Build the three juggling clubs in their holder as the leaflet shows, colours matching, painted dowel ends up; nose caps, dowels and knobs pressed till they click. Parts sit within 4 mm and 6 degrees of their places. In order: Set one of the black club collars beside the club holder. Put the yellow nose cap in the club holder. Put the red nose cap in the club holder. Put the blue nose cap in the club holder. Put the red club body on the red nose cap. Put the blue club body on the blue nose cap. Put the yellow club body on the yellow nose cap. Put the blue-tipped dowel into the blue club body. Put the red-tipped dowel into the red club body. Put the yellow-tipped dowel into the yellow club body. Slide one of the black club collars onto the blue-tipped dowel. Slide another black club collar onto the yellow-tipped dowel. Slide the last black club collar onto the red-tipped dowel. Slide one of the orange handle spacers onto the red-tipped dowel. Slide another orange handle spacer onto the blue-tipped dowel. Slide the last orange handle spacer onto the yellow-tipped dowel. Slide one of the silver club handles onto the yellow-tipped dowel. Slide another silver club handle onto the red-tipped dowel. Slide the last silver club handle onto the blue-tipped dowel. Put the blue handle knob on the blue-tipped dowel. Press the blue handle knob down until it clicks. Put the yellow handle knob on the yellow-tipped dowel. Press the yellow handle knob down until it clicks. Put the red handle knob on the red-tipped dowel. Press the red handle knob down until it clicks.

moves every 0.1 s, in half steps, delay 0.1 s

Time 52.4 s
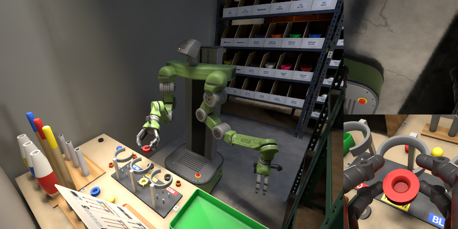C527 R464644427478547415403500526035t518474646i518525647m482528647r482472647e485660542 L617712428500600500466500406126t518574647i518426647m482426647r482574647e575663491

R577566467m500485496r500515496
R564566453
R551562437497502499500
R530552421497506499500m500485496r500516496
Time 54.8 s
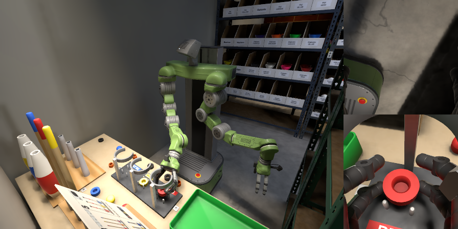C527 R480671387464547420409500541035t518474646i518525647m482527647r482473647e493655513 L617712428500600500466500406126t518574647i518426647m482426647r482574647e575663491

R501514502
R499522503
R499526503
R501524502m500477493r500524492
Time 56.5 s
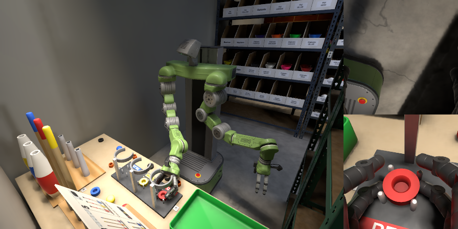C527 R480679387464546419409501541035t518474646i518525647m482527647r482473647e493658514 L617712429500600500466500406126t518574647i518426647m482426647r482574647e575663491

R499530503m500473491
R499534503
R499536503r500527490
hold
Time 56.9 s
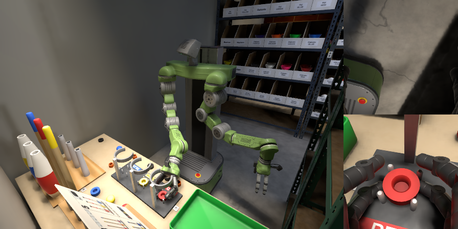C527 R480680387463545419409501541035t518474646i518525647m482527647r482474646e493658514 L617712429499600500466500406126t518574647i518426647m482426647r482574647e575663491

R499536503m500472491
hold
Rr500527491
Rm500471490
R497502499500500500500
Rm500470490
Rr500528490
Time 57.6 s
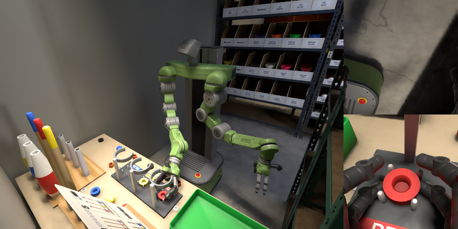C527 R480680387463545419409500542035t518474646i518525647m482528647r482474646e494659514 L617712428500600500466500406126t518574647i518426647m482426647r482574647e575663491

hold
R499498503500500500500m500469489
hold
hold
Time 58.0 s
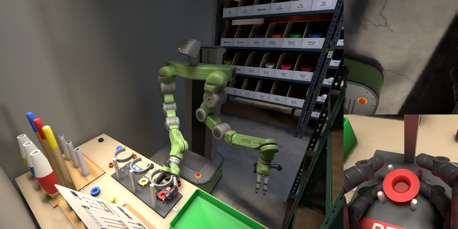C527 R480680387463546419409500542035t518474646i518525647m482527647r482473647e494658514 L617712428500600500466500406126t518574647i518426647m482426647r482574647e575663491

Rm500469489r500529490
Rt500496500i500504500m500472490r500525491
Rt500492500i500509500m500477492r500520493
Rm500479492r500519493
Rm500480493r500518494
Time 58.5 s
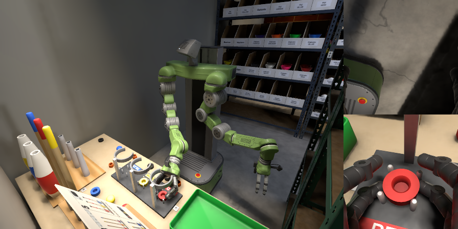C527 R480680387463546419409500542046t518469647i518531647m482527647r482473647e494659514 L617712428500600500466500406126t518574647i518426647m482426647r482574647e575663491

Rt500498500m500482493r500517494
Rm500483494r500516494
Rm500484494r500514495
Rm500485495r500513495
R501498502t500498500i500501500m500488496r500511496
Ri500502500m500490496r500509497
Rm500492497r500508498
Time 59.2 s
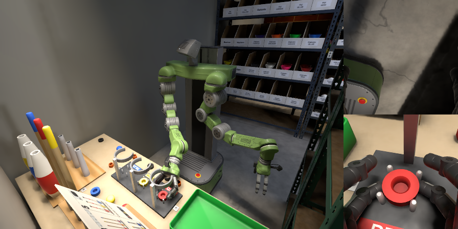C527 R479680387463546419409500542055t518464646i518535647m482528645r482472645e494658514 L617712428500600500466500406126t518574647i518426647m482426647r482574647e574663491

Rm500493498r500506499
Rm500495498r500505499
Rm500496499r500503499
Rm500497499r500502500
Rm500498500r500501500
R503498510m500499500r500499500
R513494531504498498500m500501500r500498500
R523488556m500502501r500497501
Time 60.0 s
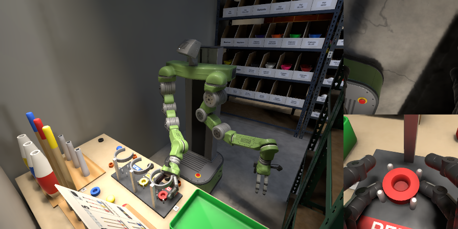C527 R481679390464547419409500541055t518464646i518536647m482529645r482467646e494660517 L617712428500600500466500406126t518574647i518426647m482426647r482574647e575663491

R527468574502498499500m500505501r500499500
R524446582502496499500t500498500i500502500m500508501r500496501
R513430581505492497500t500497500i500503500m500508501r500494501
R496424573507490496500t500497500r500495500
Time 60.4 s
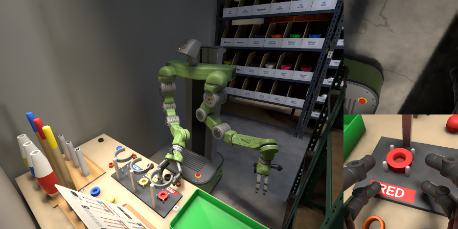C527 R486669407468549419407501537058t518463646i518537647m482536647r482464647e494663530 L617712429499600500466500406126t518574647i518426647m482426647r482574647e575663491

R472418561508490498500m500503500
R452416543508490498500
R432422520r500499500
R416432501504498498500
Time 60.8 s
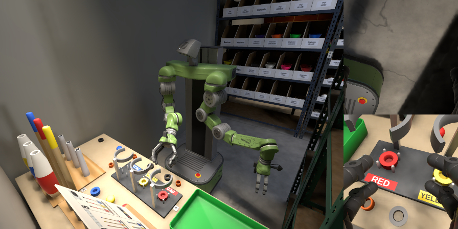C527 R476653416474553419405500531061t518461646i518538647m482539647r482462646e489658533 L617712428500600500466500406126t518574647i518426647m482426647r482574647e575663491

R409442487504500498500
R404452478
R402460472503502501500
R401470471
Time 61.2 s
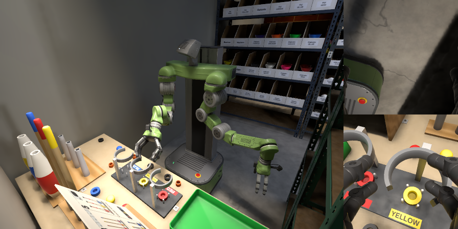C527 R456642411474555421405500531061t518461646i518538647m482539647r482461647e481650524 L617712428500600500466500406126t518574647i518426647m482426647r482574647e575663491

R400480469500500500500
R396490471500498500500
R398504474500496500500
R397518477498492501500
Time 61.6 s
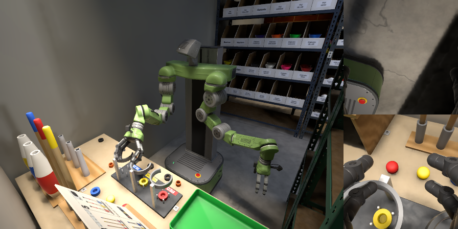C527 R434640404476556421404500530061t518461646i518538647m482539647r482461647e470643517 L617712428500600500466500406126t518574647i518426647m482426647r482574647e575663491

R401532480498490501500
R402542481500490500500
R404550485500490500500
R407554488498492501500
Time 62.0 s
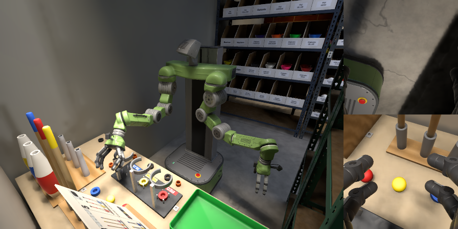C527 R413649399482557420402500522061t518461646i518539647m482539647r482461647e458640514 L617712428500600500466500406126t518574647i518426647m482426647r482574647e575663491

R412560492496494500500
R419568498496494500500
R436582507492496502500
R457588517490496503500
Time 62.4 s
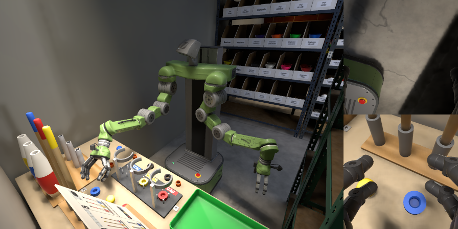C527 R396663398486554417402501517061t518461646i518539647m482539647r482461647e448641513 L617712428500600500466500406126t518574647i518426647m482426647r482574647e575663491

R479582521490498503500
R496560520490498503500
R503532514494500501500
R501510506
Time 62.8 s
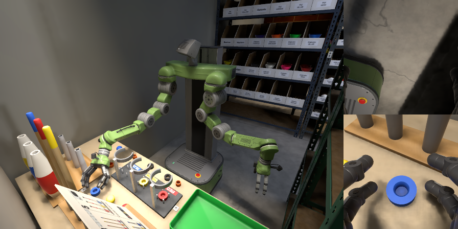C527 R393677402486549414401500516061t518461646i518539647m482539647r482461647e448650517 L617712428500600500466500406126t518574647i518426647m482426647r482574647e575663491

hold
hold
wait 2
R503498501
R503500501
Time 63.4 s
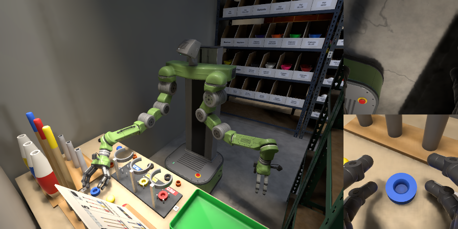C527 R393677401486549414401501516061t518461646i518539647m482539647r482461647e448650517 L617712428500600500466500406126t518574647i518426647m482426647r482574647e575663491

hold
hold
R501500502t500501500i500499500m500499500r500501500
R500512500498500501500t500502500i500497500m500497500r500503500
R500522496496500502500t500506499i500492499m500492499r500508499
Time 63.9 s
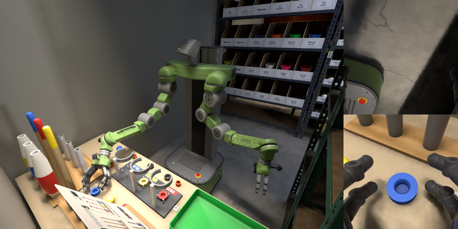C527 R393677401486549414401500516061t518461646i518538647m482539647r482461647e448651517 L617712428500600500466500406126t518574647i518426647m482426647r482574647e575663491

R499522494496500502500t500504500i500497500m500496500r500504500
R498514496t500504500i500495500m500495500r500505500
R500508500t500501500i500498500m500499500r500501500
Rt500504500i500495500m500495500r500505500
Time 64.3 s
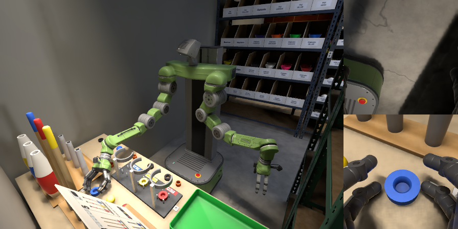C527 R393682400486547413401500516050t518467646i518533647m482533646r482467646e448652517 L617712428500600500466500406126t518574647i518426647m482426647r482574647e575663491

R499500503t500504500i500495500m500495500
Rt500504500i500495500r500505500
Rt500504500i500496500m500496500r500504500
Rt500500501i500499500m500499500r500501500
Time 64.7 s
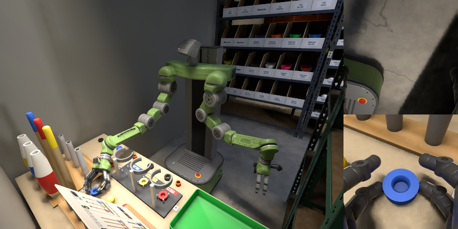C527 R393682400486547413401500516038t518472646i518526646m482529647r482471647e448652517 L617712428500600500466500406126t518574647i518426647m482426647r482574647e575663491

Rt500503500i500495499m500494499r500506499
Rt500505499i500492498m500490498r500509498
R501496502t500507498i500489497m500487497r500512497
R501476502t500511496i500484494m500479493r500520493
R499450503t500498501i500506502m500498500r500503500
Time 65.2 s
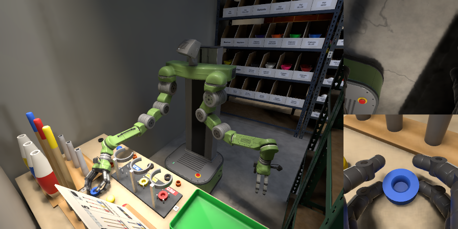C527 R393681400486547413401500516020t518479644i518515643m482527646r482472646e448652517 L617712428500600500466500406126t518574647i518426647m482426647r482574647e575663491

R496424511m500498500
R494410523497502499500r500504500
R497404535m500496500r500505500
R503404543500502500500m500495500r500506500
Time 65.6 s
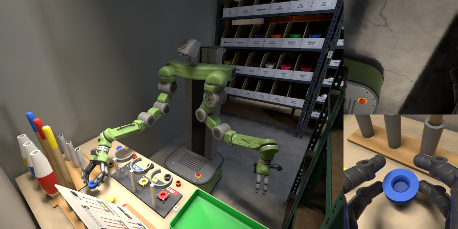C527 R392665403485546413401500517034t518475646i518524646m482528647r482471647e448648519 L617712428500600500466500406126t518574647i518426647m482426647r482574647e575663491

R513404545e506488517
R522408545m500494499r500506499e507492514
R530408543m500493499r500507499e511488513
R536410542502502499500m500493498r500507498e513480514 Le500500500
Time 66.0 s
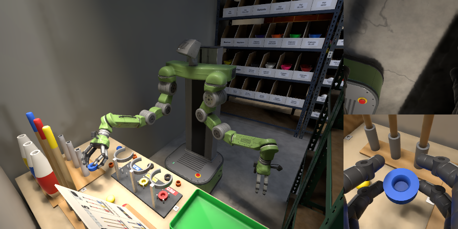C527 R396645413484546413402500518035t518475646i518525647m482528648r482472648e450646523 L617712428500600500466500406126t518574647i518426647m482426647r482574647e575663491

R545414542m500492498r500508498
R551418544500502500500
R559426547499504498500m500491498r500509498
R568438549501508497500
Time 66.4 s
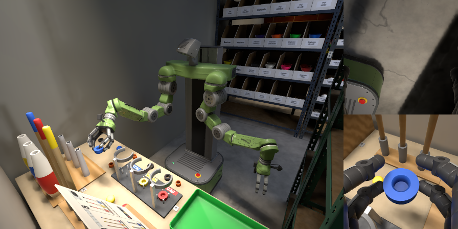C527 R405627422481546413402500521035t518475646i518525647m482528647r482472647e456643527 L617712428500600500466500406126t518574647i518426647m482426647r482574647e575663491

R578466551502514499500r500509497
R584496553502518499500m500490497r500510497
R582530549502522499500
R575556544500524500500m500489497r500510497
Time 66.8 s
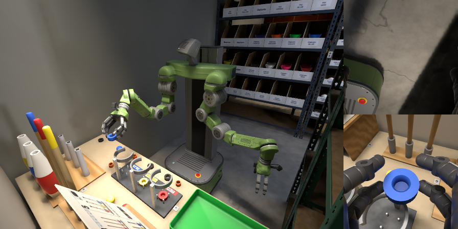C527 R422621433472546416405500532035t518475646i518525647m482528647r482472647e469649534 L617712428500600500466500406126t518574647i518426647m482426647r482574647e575663491

R567574536500524500500m500489497r500511497
R559582534502524499500
R549590532502522499500m500488497r500512497
R542594531500520500500
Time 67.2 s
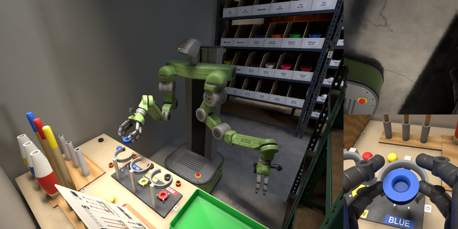C527 R436640442455546423414500550035t518475646i518525647m482528647r482472647e481661547 L617712428500600500466500406126t518574647i518426647m482426647r482574647e575663491

R531600527500520500500m500487497
R518600518500518500500r500513497
R493592495500514500500
R470582470502510499500m500486497r500514497
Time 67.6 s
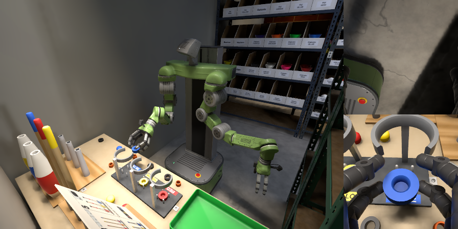C527 R440659446446546429420500560035t518475646i518525647m482528647r482472647e485669556 L617712428500600500466500406126t518574647i518426647m482426647r482574647e575663491

R456560450m500486496
R450538440500502500500m500485496
R456518446r500515496
R467508460m500485496
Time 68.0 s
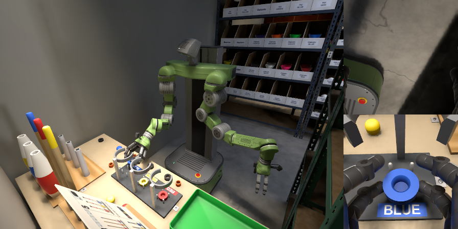C527 R431671434444547432423500564035t518475646i518525647m482527647r482472647e482669546 L617712428500600500466500406126t518574647i518426647m482426647r482574647e575663491

R481500480r500516496
R495498494m500484496
hold
Rr500517495
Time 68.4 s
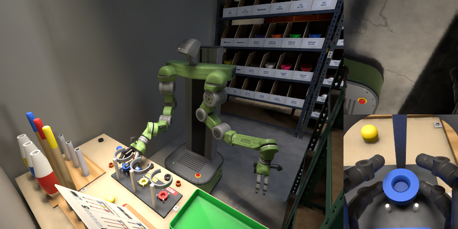C527 R427672430444547432423500563035t518475646i518525647m482527647r482472647e480669543 L617712428500600500466500406126t518574647i518426647m482426647r482574647e575663491

Rm500483496
R499498503
R498500505r500518495
R500504504m500482495
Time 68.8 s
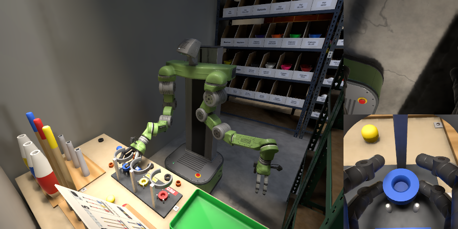C527 R427672430444547432423500563035t518475646i518525647m482527647r482473647e480669543 L617712428500600500466500406126t518574647i518426647m482426647r482574647e575663491

R499508503
R498514501r500519495
R499520503m500481495
R501522502m500481494r500519494
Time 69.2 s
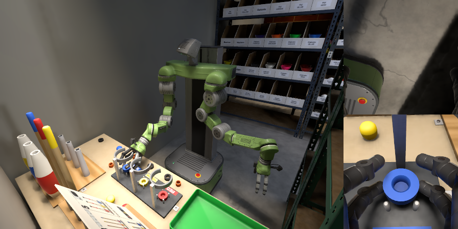C527 R427675431444547432423500563035t518475646i518525647m482527647r482473647e481670544 L617712428500600500466500406126t518574647i518426647m482426647r482574647e575663491

R501520502
R501512502m500480494r500520494
hold
hold
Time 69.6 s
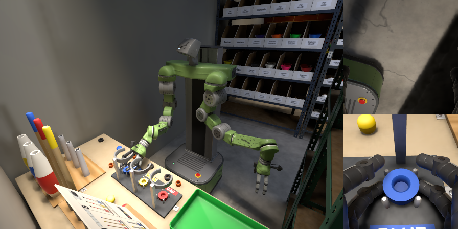C527 R427678430444547432423500563035t518475646i518525647m482527647r482473647e481671545 L617712428500600500466500406126t518574647i518426647m482426647r482574647e575663491

Rm500479494r500521494
hold
R499504503m500479493
R499510503r500521493
R499514503m500478493r500522493
R501514502
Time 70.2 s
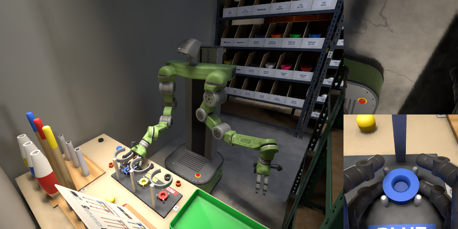C527 R427679431444546431423500563035t518475646i518525647m482527647r482473647e481671545 L617712428500600500466500406126t518574647i518426647m482426647r482574647e575663491

R501518502m500478493
R500524500
R499528503m500477493r500523493
R499530503
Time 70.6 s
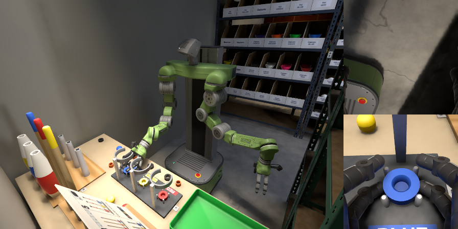C527 R427679430444545431423500563035t518475646i518525647m482528647r482473646e481671546 L617712429499600500466500406126t518574647i518426647m482426647r482574647e575663491

R499532503m500476493
R499532503
Rr500523493
R499532503m500475492
hold
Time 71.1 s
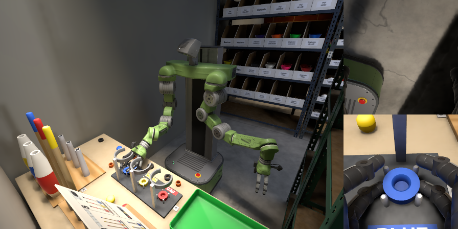C527 R427680430443545431423500563035t518475646i518525647m482527646r482473646e481672546 L617712429499600500466500406126t518574647i518426647m482426647r482574647e575663491

hold
R497502499500500500500m500474492r500524493
hold
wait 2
R499500503m500473492
